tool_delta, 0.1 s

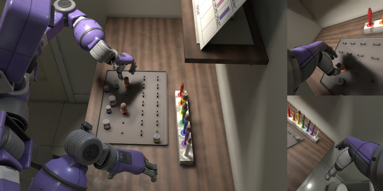R -44 793 376, 0 100 0, 99 0 13, 96, tips 15 -12 123, 21 106 124, 4 106 125, -13 107 122. L -86 970 940, 1 100 0, -71 1 -70, 42, tips 15 -18 124, 24 -75 125, 7 -75 125, -10 -41 66. Base. Camera 1055, -1 77 64, 100 1 0

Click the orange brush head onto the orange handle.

R500500500 L499502512500500500492t500496500i500505500m500504500r500500500
